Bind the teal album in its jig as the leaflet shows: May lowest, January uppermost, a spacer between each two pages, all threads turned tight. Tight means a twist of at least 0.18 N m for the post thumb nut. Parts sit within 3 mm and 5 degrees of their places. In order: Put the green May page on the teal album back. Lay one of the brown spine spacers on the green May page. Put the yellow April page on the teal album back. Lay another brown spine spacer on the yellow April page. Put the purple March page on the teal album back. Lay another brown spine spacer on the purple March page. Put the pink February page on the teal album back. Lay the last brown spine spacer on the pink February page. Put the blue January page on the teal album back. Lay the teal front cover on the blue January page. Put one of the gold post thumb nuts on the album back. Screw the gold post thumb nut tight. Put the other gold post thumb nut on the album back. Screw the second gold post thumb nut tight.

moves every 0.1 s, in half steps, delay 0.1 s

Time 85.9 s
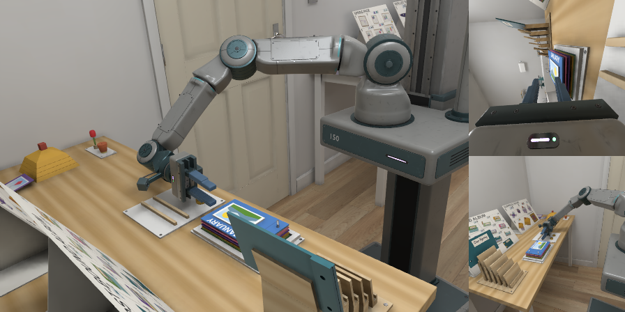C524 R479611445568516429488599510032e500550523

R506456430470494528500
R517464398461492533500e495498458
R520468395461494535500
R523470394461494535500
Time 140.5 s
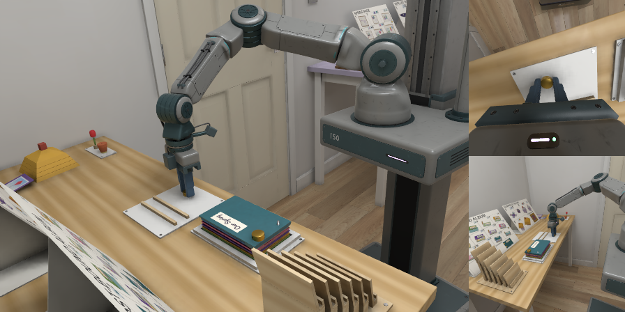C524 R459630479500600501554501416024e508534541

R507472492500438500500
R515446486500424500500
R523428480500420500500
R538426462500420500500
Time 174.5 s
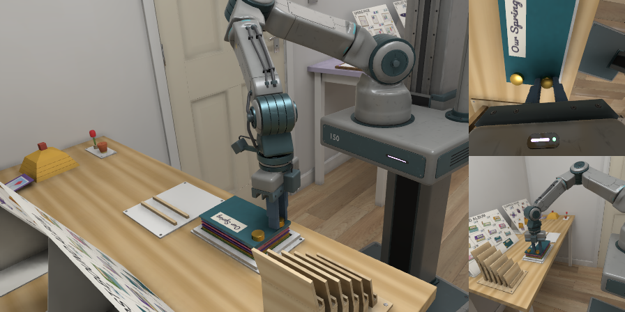C524 R513619422499600501571500570024e509517497

R500500500499618502500
R500500500498618499500
R500500500498618499500e503494497
R500500500500618500500
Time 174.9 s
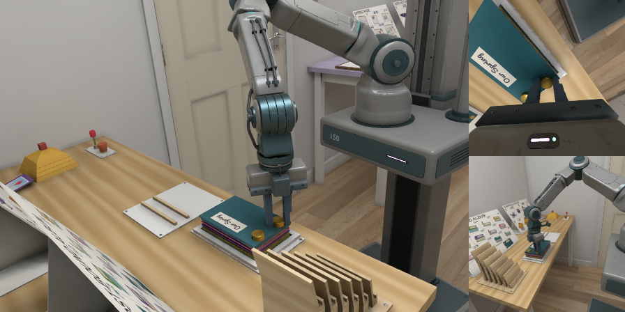C524 R513619422499600501600501494024e512512494

R500500500500618500500e497504501
R500500500499616502500e500500500
R500500500497616501500e497506503
R500500500498618499500
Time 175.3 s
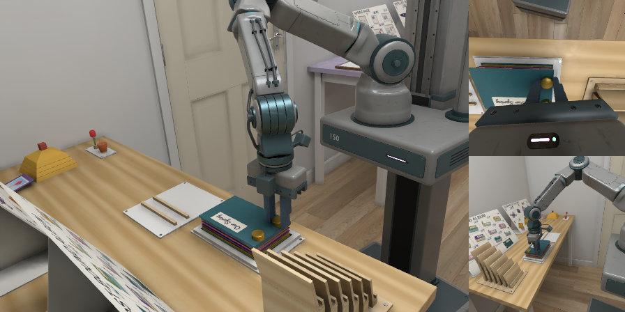C524 R513619422499600501563502422024e512512494

R501500498498618499500e497504501
R501500498498618499500
R501500498498616499500e497506503
R501500498500608500500
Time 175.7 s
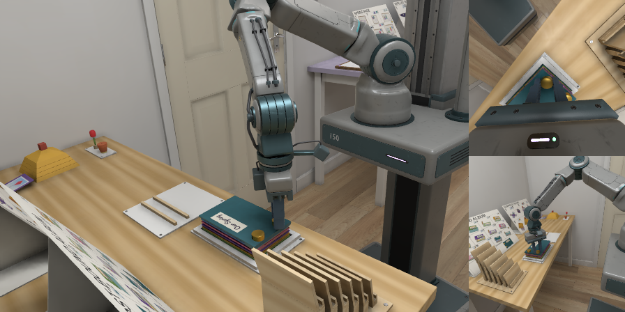C524 R513619422499600501494501400024e512512494

R501500498498596499500e494508504
R501500498497582501500e494508504
R501500498497570501500
R501500498498558499500
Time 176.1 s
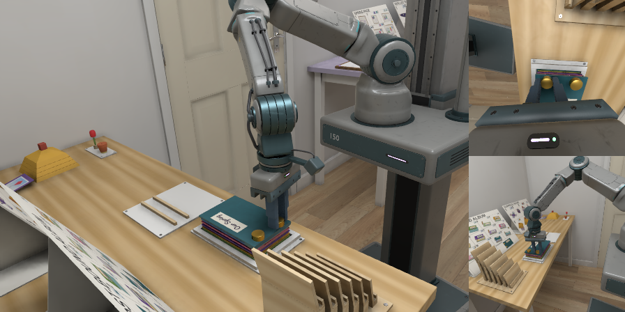C524 R513619422499600501435500424024e511512494

R501500498500546500500
R501500498500532500500
R501500498500522500500
R501500498498512499500
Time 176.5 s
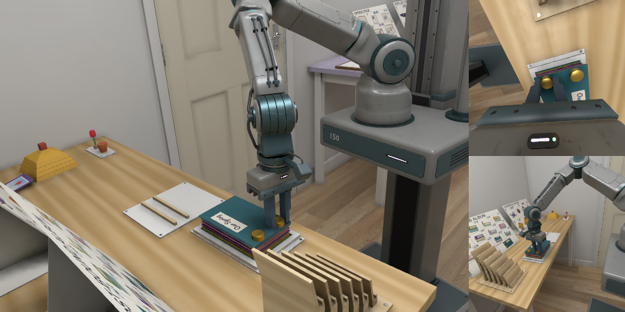C524 R513619422499600501414500448024e513510493

hold
hold
R501500498500518500500
R501500498500534500500
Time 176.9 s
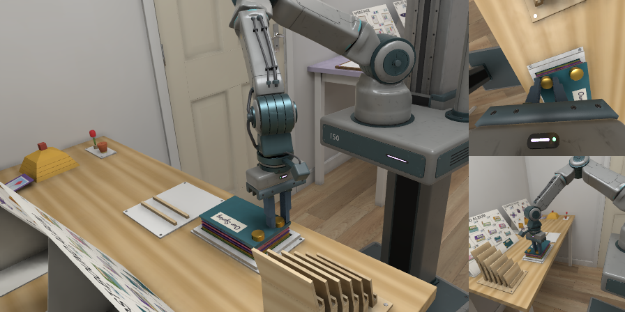C524 R513619422499600501411500453024e513510493

R501500498499536502500
R499500497499530502500
R499500497500522500500
R499500497498512499500
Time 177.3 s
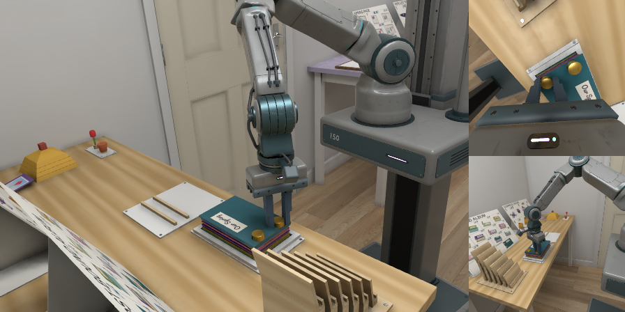C524 R513619422499600501404499472024e515508491

hold
hold
R501500498500502500526
hold
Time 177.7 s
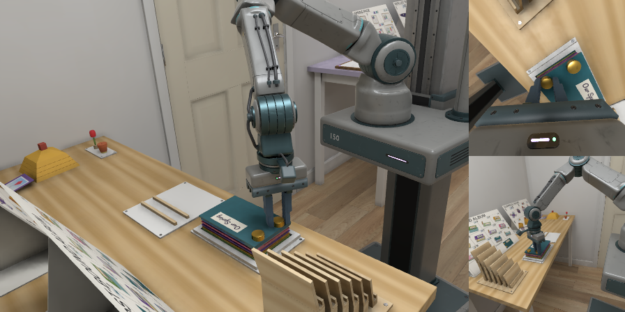C524 R513619422499600501403499475024e515508491

hold
hold
R499498502
R500488500
R500472500
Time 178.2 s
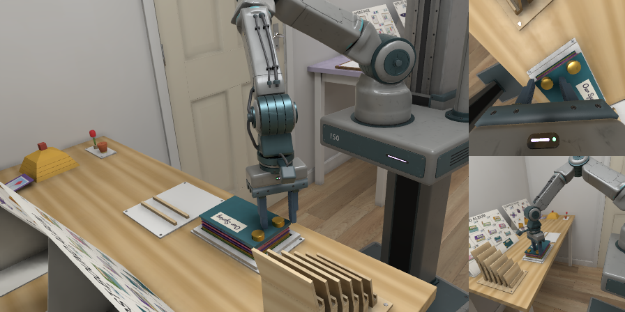C524 R513619422499600501403499476050e515507491

R501448503500498500500
R506428506500496500500
R517414518500488500500
R527410528500482500500
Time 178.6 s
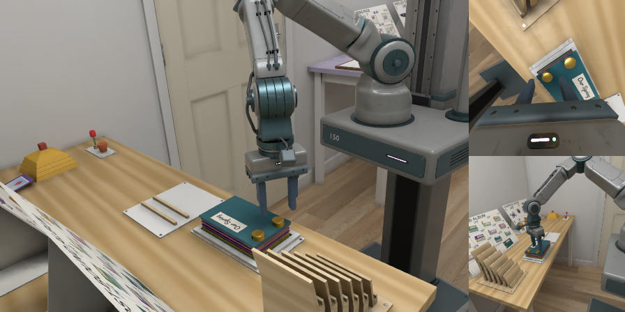C524 R514607422499600501403499474050e520499497

R533412534500478500500
R533418534500476500500
R530430531501478498500
R525444525503482499500
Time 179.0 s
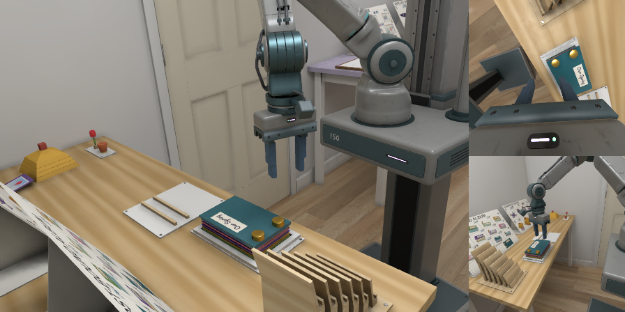C524 R520590429498600500409498459050e528489507

R517460518503488499500
R511474510500492500500
R504488506
hold
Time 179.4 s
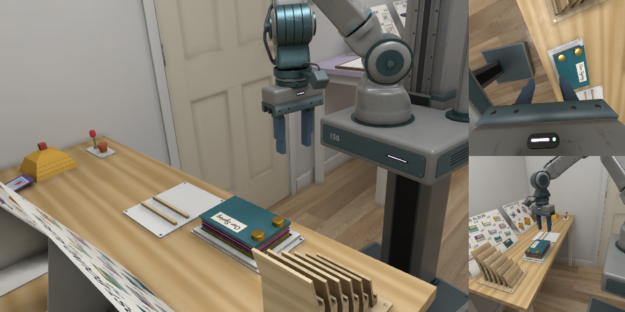C524 R524582432499600500412499452050e532486511

hold
R500500500
hold
hold
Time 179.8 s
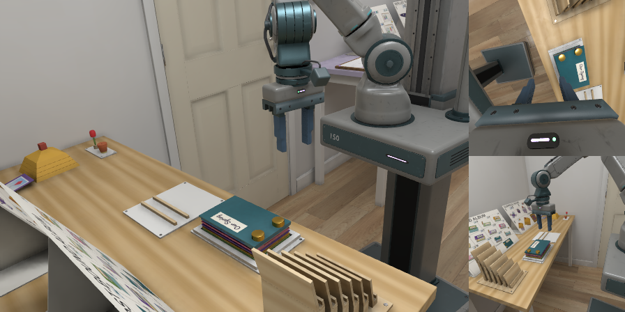C524 R524582433499600501412499452050e532486511

hold
hold
hold
hold
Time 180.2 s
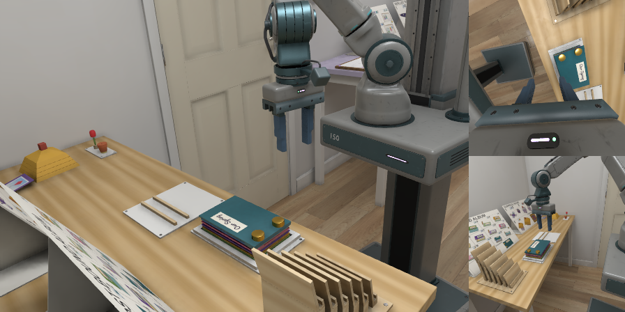C524 R524582433499600501412499452050e531486511

hold
hold
hold
hold
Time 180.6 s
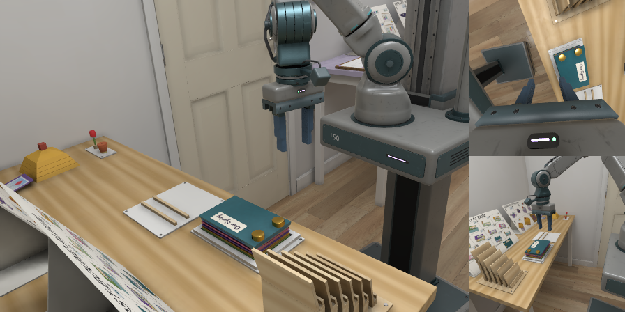C524 R524582433499600501412499452050e531486511

done
